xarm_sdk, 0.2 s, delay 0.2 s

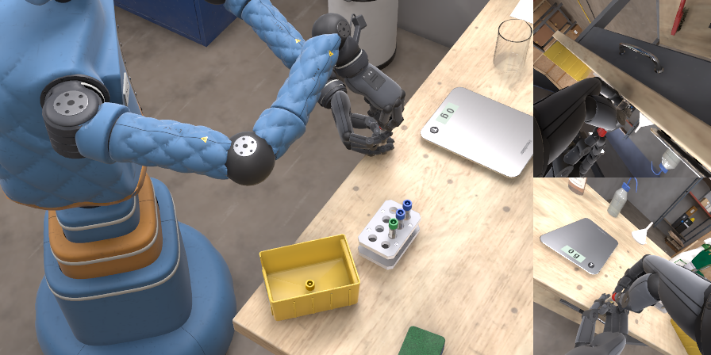R 646 -235 93, 2 0 -100, 70 -72 2, 0, tips 17 40 122, 24 54 123, 6 55 124, -14 43 57. L 658 -236 30, 88 -48 -3, 46 82 33, 0, tips 27 -50 119, 25 -60 123, 6 -32 82, -13 -48 117. Camera 314 -1375 1409, 5 62 -78, 98 -17 -7
right.set_servo_cartesian([645.6, -235.5, 93.1, 179.1, -1.1, 44.2])
right.set_gripper_position(0)
right.move_thumb(17.2, 40.5, 122.0)
right.move_index(24.1, 54.0, 123.5)
right.move_middle(5.6, 54.8, 124.4)
right.move_ring(-13.5, 42.8, 56.8)
left.set_servo_cartesian([657.9, -235.8, 30.0, 94.8, 70.7, 66.0])
left.set_gripper_position(0)
left.move_thumb(27.1, -49.7, 118.8)
left.move_index(24.8, -60.5, 122.9)
left.move_middle(5.6, -32.3, 81.7)
left.move_ring(-12.7, -47.6, 117.1)

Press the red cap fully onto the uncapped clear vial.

right.set_servo_cartesian([644.1, -236.7, 72.2, 179.8, -0.1, 44.3])
right.move_thumb(18.4, 52.9, 117.1)
right.move_index(23.6, 47.6, 121.2)
right.move_middle(5.6, 46.4, 120.3)
right.move_ring(-13.5, 42.9, 56.8)
left.set_servo_cartesian([658.4, -236.3, 29.5, 95.7, 70.7, 66.9])
left.set_gripper_position(2)
left.move_thumb(26.5, -64.8, 110.3)
left.move_index(23.7, -47.6, 118.3)
left.move_middle(5.6, -37.8, 92.2)
left.move_ring(-11.8, -39.3, 111.5)
